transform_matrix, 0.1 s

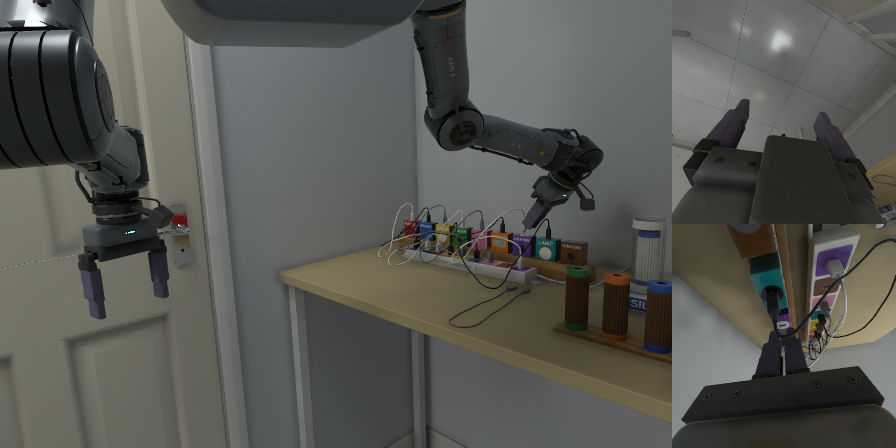R 306 -703 130, 56 16 -81, -28 96 0, 11. L 160 241 143, 0 0 -100, 50 -87 0, 94. Base. Camera -629 213 375, 91 -37 -18, -39 -92 -6
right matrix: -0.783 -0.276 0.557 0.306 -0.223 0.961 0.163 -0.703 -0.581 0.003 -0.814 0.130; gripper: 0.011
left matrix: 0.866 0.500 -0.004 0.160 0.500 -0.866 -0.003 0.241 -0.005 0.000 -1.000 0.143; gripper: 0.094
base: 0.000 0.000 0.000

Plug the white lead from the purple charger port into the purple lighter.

right matrix: -0.782 -0.283 0.555 0.306 -0.233 0.959 0.162 -0.704 -0.578 -0.003 -0.816 0.125; gripper: 0.000
